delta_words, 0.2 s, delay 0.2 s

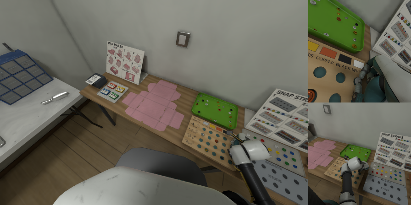R 496 676 184, 0 100 0, 72 0 70, 6, tips 18 32 107, 18 60 108, 6 44 64, -10 42 58, -21 41 52. Base. Camera 1498, 0 80 60, 100 1 0

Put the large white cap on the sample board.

R down 1 tipaway 0 open 2t500498500i500502500m500500500r500500500l500500500 B500500500
